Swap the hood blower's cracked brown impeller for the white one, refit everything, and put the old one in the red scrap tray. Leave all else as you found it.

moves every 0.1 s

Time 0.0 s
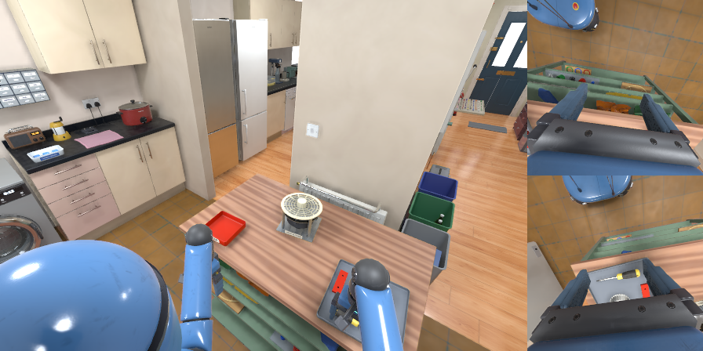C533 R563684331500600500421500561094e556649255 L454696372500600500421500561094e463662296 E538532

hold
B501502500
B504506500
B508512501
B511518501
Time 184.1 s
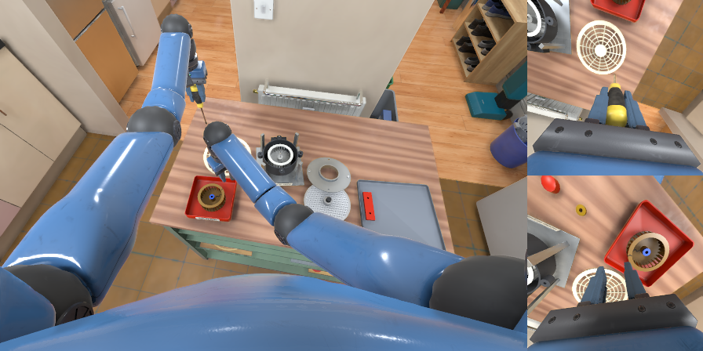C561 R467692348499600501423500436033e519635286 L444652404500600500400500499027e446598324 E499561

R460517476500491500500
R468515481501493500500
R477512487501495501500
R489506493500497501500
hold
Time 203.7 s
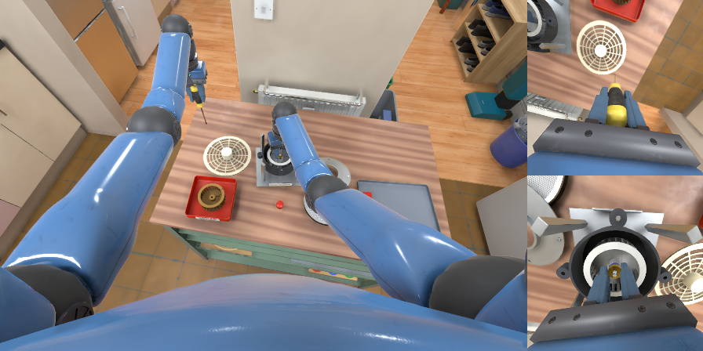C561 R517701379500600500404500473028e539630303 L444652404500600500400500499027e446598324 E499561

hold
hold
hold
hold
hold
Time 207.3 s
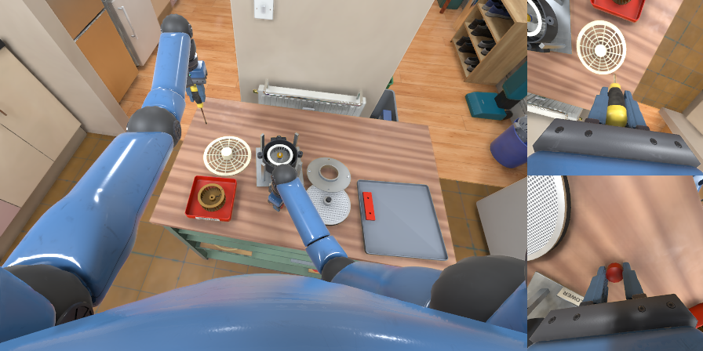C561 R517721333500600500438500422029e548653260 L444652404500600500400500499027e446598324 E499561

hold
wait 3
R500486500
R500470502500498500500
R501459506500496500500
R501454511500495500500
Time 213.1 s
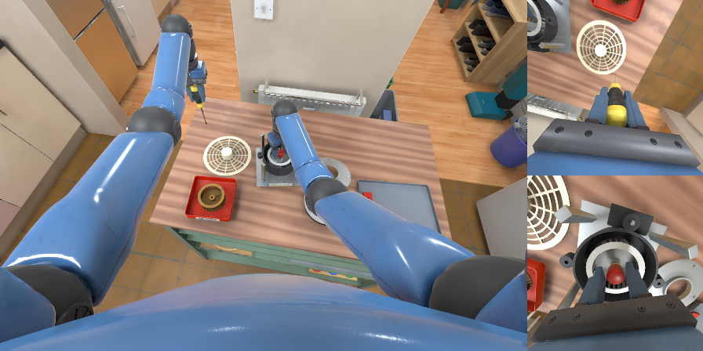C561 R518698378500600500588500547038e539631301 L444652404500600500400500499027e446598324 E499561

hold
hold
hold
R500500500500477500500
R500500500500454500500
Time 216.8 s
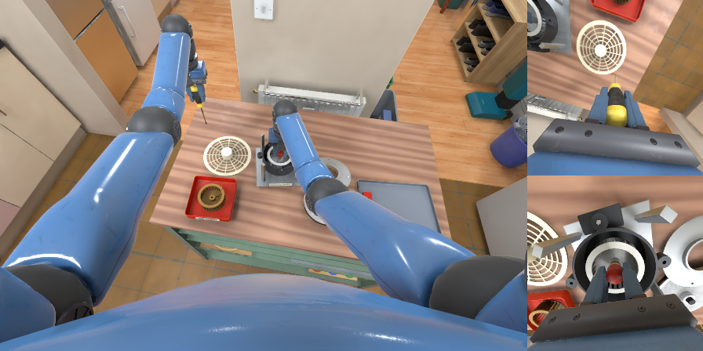C561 R518699378500600500600500496029e539631301 L444652404500600500400500499027e446598324 E499561

R500499499500523500500
R500499499500545500500
R500499499500552500500
R500499499500554500500
R500499499500554500500
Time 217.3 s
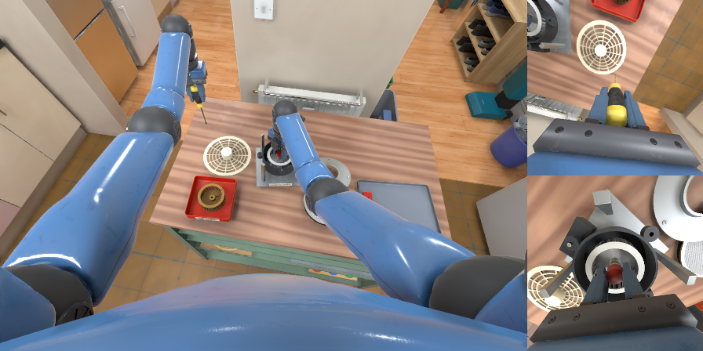C561 R518699378500600500571500429029e539631301 L444652404500600500400500499027e446598324 E499561

R500499499500553500500
R500499499500553500500
R500499499500554500500
R499499500500554500500
R499499500500554500500
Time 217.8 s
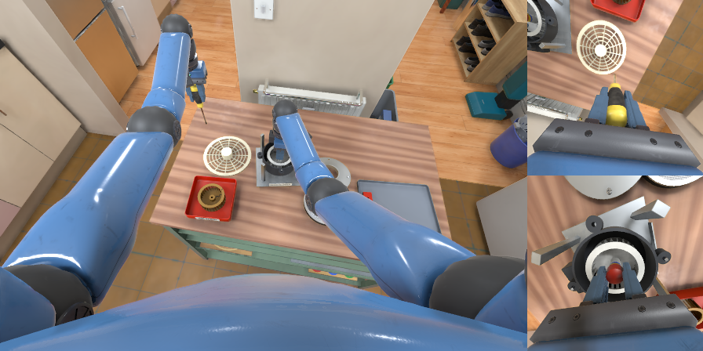C561 R518699378500600500486500401029e539631301 L444652404500600500400500499027e446598324 E499561

R500499500500554500500
R500499500500553500500
R500499500500553500500
R500499500500554500500
R500499500500554500500
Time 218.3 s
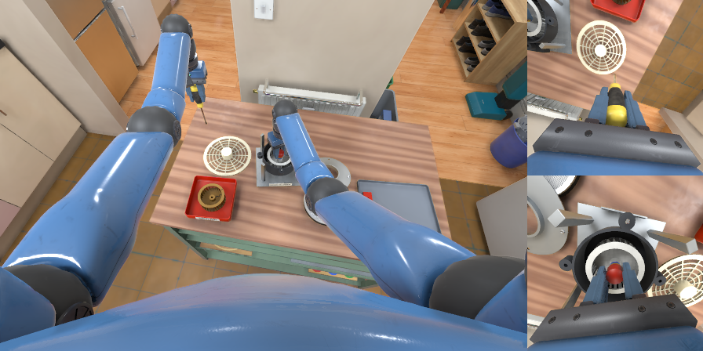C561 R518699378500600500405500470029e539631301 L444652404500600500400500499027e446598324 E499561

R500499500500553500500
R500499500500553500500
R500499500500554500500
R500499500500554500500
R500499500500554500500
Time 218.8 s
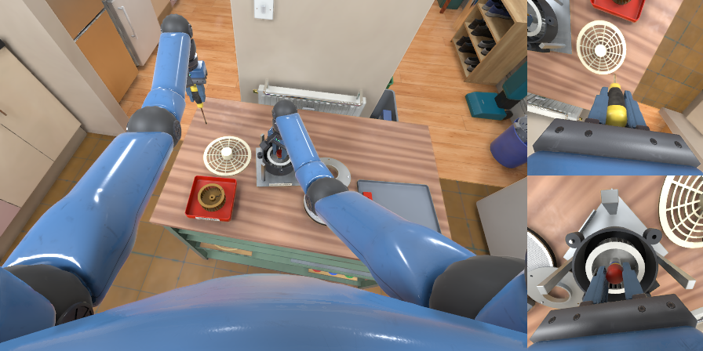C561 R518699378500600500425500566029e539631301 L444652404500600500400500499027e446598324 E499561

R500499500500553500500
R500499500500553500500
R500499500500554500500
R500499500500554500500
R500499500500553500500
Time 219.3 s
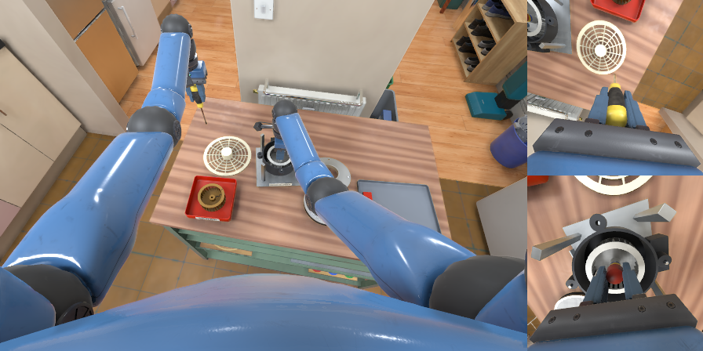C561 R518699378500600500517500599029e539631302 L444652404500600500400500499027e446598324 E499561

R500499500500553500500
R500499499500554500500
R500499499500550500510
R500499499500532500500
R500499499500514500500
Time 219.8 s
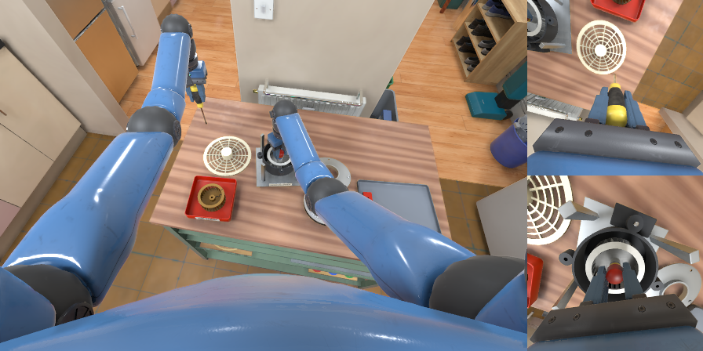C561 R518699378500600500585500552029e539631301 L444652404500600500400500499027e446598324 E499561

hold
hold
hold
R500500500
hold
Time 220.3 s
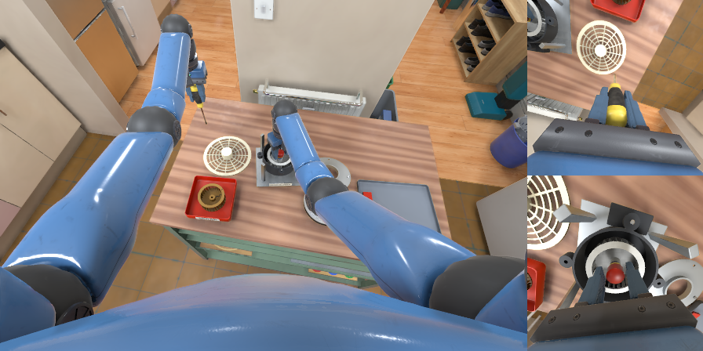C561 R518699378500600500588500547039e539631301 L444652404500600500400500499027e446598324 E499561

hold
hold
R500500499500477500500
R500500499500454500500
R500500500500447500500
R500499500500447500500
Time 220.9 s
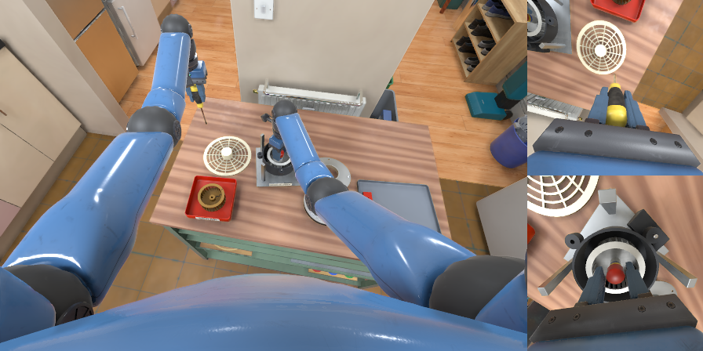C561 R518699378500600500560500580039e539631302 L444652404500600500400500499027e446598324 E499561

R500499500500447500500
R500500499500446500500
R500500499500446500500
R500499500500446500500
R500499500500446500500
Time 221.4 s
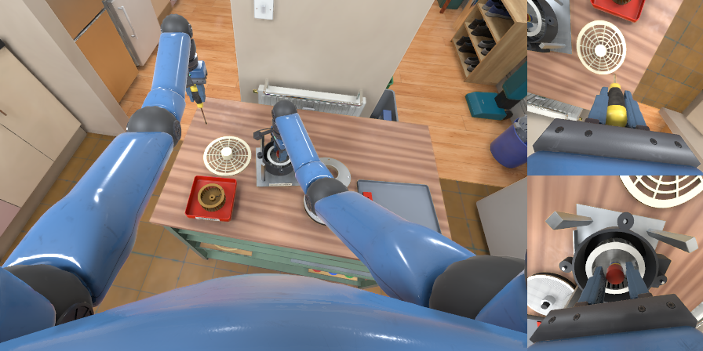C561 R517699378500600500453500588039e539631301 L444652404500600500400500499027e446598324 E499561

R500499500500446500500
R500500499499447500500
R500500499499447500500
R500499500500446500500
R500499500500446500500
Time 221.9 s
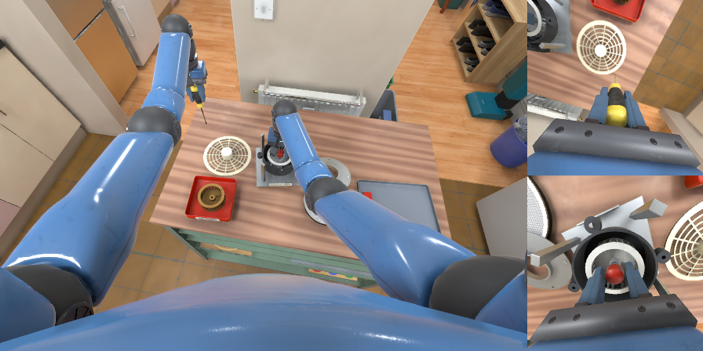C561 R517699378500600500400500506039e539631302 L444652404500600500400500499027e446598324 E499561

R500500499500446500500
R500500500500446501500
R500499500500447500500
R501499500500447500500
R500500499500446500500
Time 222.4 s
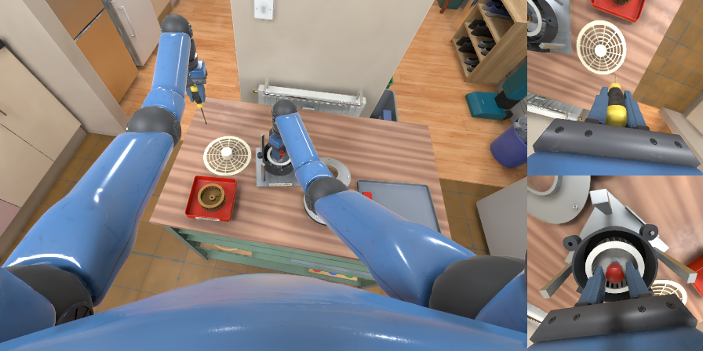C561 R518699378500600500443500418039e539631302 L444652404500600500400500499027e446598324 E499561

R500500500500446500500
R500499500500446500500
R500499500500446500500
R500500499500447500500
R500500499500446500500
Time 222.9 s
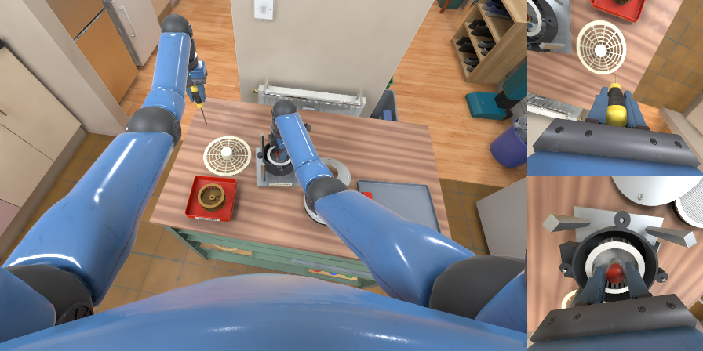C561 R518699378500600500532500405039e539630302 L444652404500600500400500499027e446598324 E499561

R500499499500446501500
R500499500500447501462
R500500500501447500500
R500500500501450500500
R500500499500469500500
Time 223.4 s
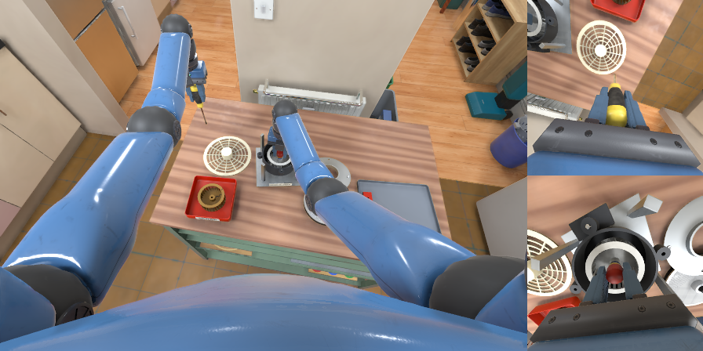C561 R518699378500600500599500487029e539631301 L444652404500600500400500499027e446598324 E499561

R500499500500489500500
hold
hold
hold
hold
R500499500500523500500
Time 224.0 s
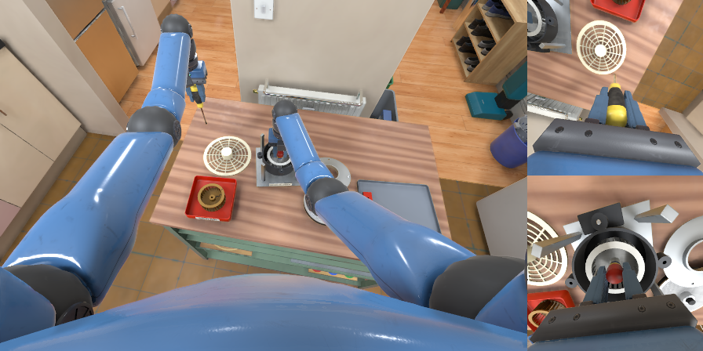C561 R518699378500600500600500492029e539631301 L444652404500600500400500499027e446598324 E499561

R500500500500546500500
R500500500500553500500
R500499500500553500500
R500499500500553500500
R500499500500554500500
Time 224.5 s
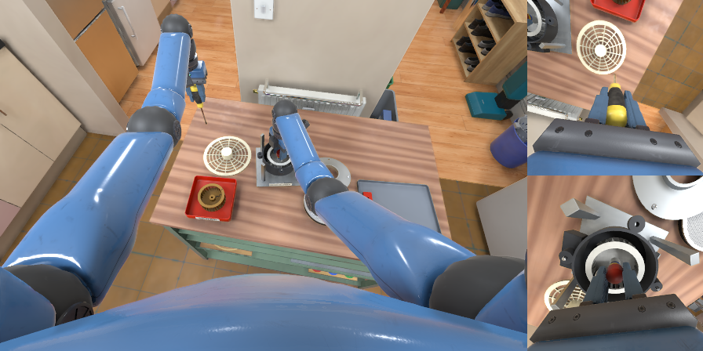C561 R518699378500600500546500411029e539631301 L444652404500600500400500499027e446598324 E499561

R500500500500554500500
R500500500500553500500
R500500500500553500500
R500500499500554500500
R500500499500554500500
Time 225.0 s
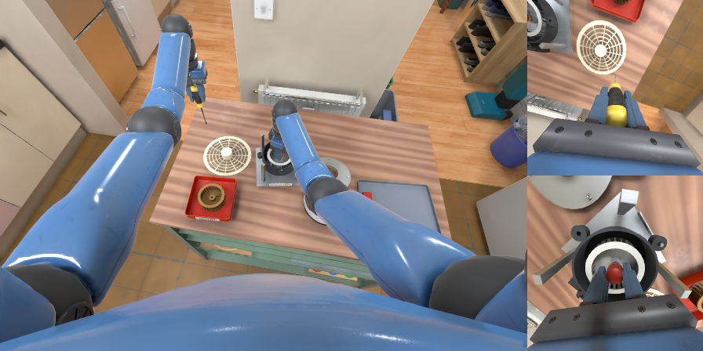C561 R518699378500600500448500415029e539631302 L444652404500600500400500499027e446598324 E499561

R500499499500554500500
R500499499500553500500
R500499499500553500500
R500500499500554500500
R500500499500554500500
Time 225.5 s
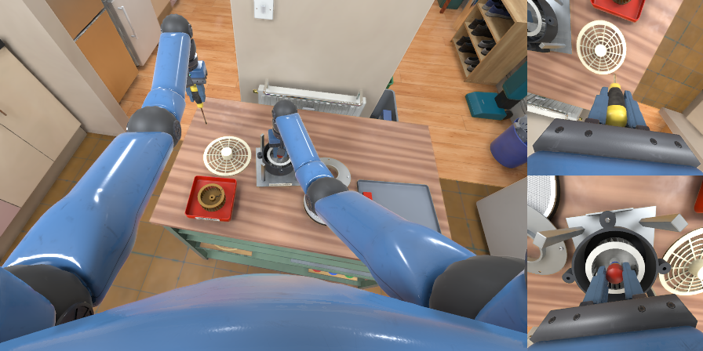C561 R518699378500600500401500490029e539631301 L444652404500600500400500499027e446598324 E499561

R500500499500553500500
R500500499500553500500
R500500499500554500500
R500499499500554500500
R500499499500554500500
